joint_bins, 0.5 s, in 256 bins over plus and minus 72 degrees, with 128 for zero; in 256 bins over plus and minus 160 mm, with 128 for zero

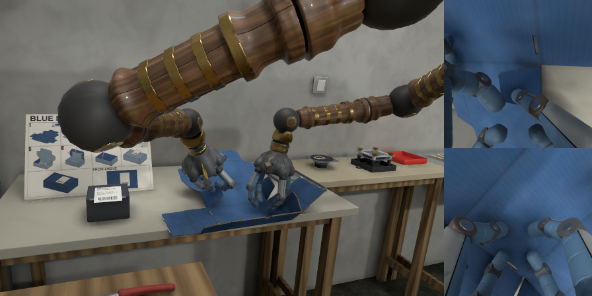R joints 34 65 -105 103 63 -72 82, 592 1 27, 3 17 -98, 99 -13 0, 50, tips 0 -35 179, 34 0 179, 0 35 179, -35 0 179. L joints 58 64 -104 102 69 -52 -18, 698 147 64, 27 -45 -85, -36 77 -53, 14, tips 0 -1 178, 34 0 132, 0 -34 132, -34 0 132. Torso joints 451. Base. Camera -192 643 457, 84 -49 -24, -50 -87 5

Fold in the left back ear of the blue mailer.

128 128 128 128 128 128 128 66 128 128 128 128 128 128 128 128 128 128 128 128 126 126 127 127 124 129 133 18 128 129 128 128 128 128 128 128 128 128 128 128 128 128 128 128
